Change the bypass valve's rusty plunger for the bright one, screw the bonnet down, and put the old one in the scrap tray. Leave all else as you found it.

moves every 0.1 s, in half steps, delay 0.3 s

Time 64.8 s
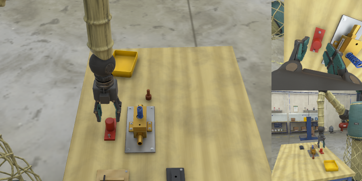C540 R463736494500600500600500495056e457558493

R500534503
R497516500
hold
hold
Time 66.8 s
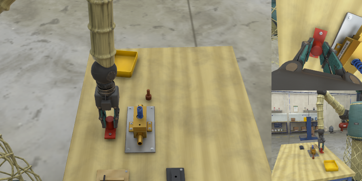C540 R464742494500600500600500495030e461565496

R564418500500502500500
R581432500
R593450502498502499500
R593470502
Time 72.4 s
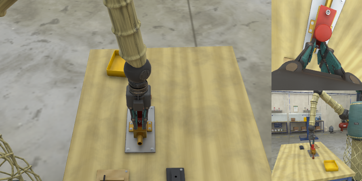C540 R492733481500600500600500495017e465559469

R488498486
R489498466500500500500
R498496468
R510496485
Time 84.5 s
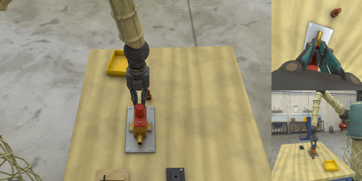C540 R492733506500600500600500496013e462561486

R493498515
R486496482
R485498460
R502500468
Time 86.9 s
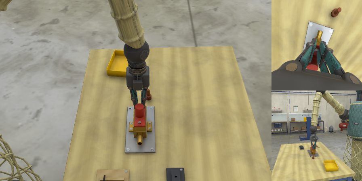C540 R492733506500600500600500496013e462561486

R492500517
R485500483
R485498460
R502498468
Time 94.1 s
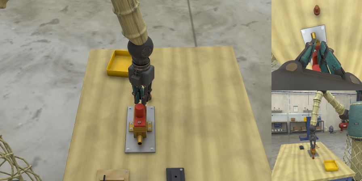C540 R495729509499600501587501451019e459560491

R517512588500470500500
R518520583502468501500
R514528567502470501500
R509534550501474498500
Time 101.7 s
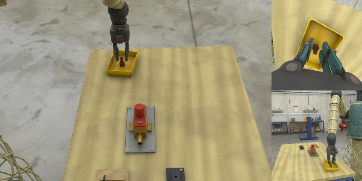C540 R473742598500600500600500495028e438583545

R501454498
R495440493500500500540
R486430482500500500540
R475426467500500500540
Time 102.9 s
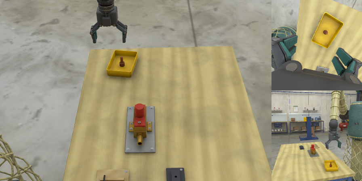C540 R462712584500600501600500495112e427553530

hold
hold
hold
hold
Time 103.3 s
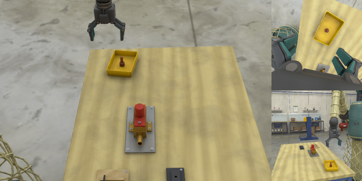C540 R461709582499600500600501495112e426550528

R499500502
hold
R499500502
hold
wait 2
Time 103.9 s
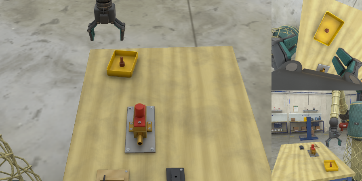C540 R461709582499600500600501495112e425550528

hold
hold
hold
hold
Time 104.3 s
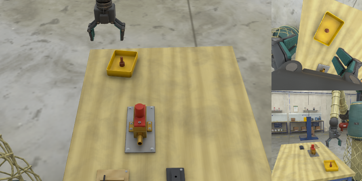C540 R461709582499600500600501495112e425550529

hold
hold
hold
hold
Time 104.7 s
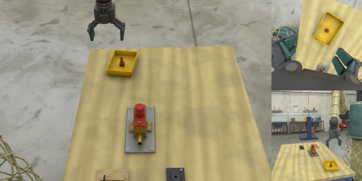C540 R461709582499600500600501495112e425550529

done
